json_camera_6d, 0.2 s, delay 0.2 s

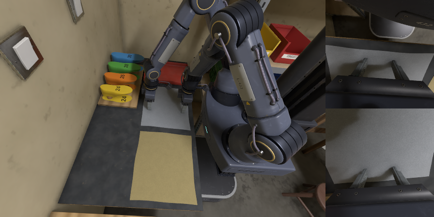R -69 -32 835, -10 61 78, -5 78 -62, 67. L 111 -14 844, -10 62 78, -5 78 -62, 66. Base. Camera 1414, 10 -62 -78
{"right": {"position": [-0.069, -0.032, 0.835], "rotation": [0.994, 0.100, 0.044, -0.051, 0.783, -0.620], "gripper": 0.067}, "left": {"position": [0.111, -0.014, 0.844], "rotation": [0.994, 0.099, 0.050, -0.046, 0.779, -0.625], "gripper": 0.066}, "base": [0.000, 0.000, 0.000]}

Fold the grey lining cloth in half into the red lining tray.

{"right": {"position": [-0.069, -0.029, 0.838], "rotation": [0.994, 0.099, 0.043, -0.052, 0.783, -0.619], "gripper": 0.063}, "left": {"position": [0.110, -0.012, 0.846], "rotation": [0.994, 0.100, 0.050, -0.047, 0.779, -0.625], "gripper": 0.066}, "base": [0.000, 0.000, 0.000]}
